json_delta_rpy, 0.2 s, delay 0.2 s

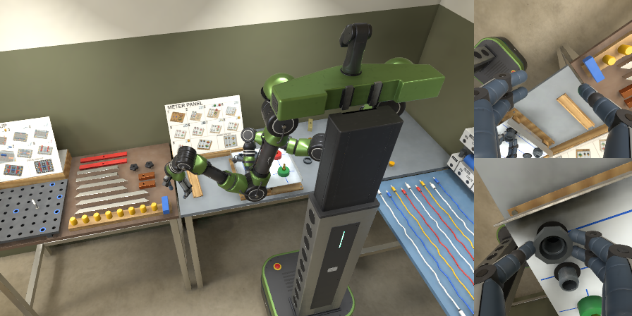R 314 278 95, 2 0 -100, 97 -25 2, 40, tips 0 -29 145, 12 28 146, -12 29 146. L 151 635 261, 0 0 -100, 67 74 0, 64, tips 0 41 145, 12 -40 146, -12 -40 146. Base. Camera -931 596 1423, 72 -15 -68, -22 -98 -2

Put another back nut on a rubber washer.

{"right": {"position": {"x": -0.1, "y": 0.4, "z": -4.5}, "grip": 0.20}}
